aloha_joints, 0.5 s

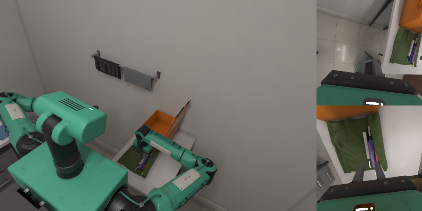R joints 75 22 -90 107 74 -88 85, 491 -8 96, 1 1 -100, 1 -100 -1, 32. L joints 88 78 -101 131 -105 62 -122, 460 312 140, 25 -20 -95, 0 -98 21, 20. Torso joints 653. Base. Camera -138 -368 1063, 72 33 -61, 49 -87 10
[1.531, 1.355, -1.766, 2.288, -1.838, 1.083, -2.129, 0.18, 1.312, 0.376, -1.564, 1.868, 1.298, -1.544, 1.482, 0.29, 0.653, 0.000, 0.000, 0.000]

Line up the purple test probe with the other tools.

[1.531, 1.354, -1.766, 2.288, -1.838, 1.084, -2.129, 0.18, 1.315, 0.385, -1.563, 1.868, 1.305, -1.552, 1.472, 0.32, 0.653, 0.000, 0.000, 0.000]
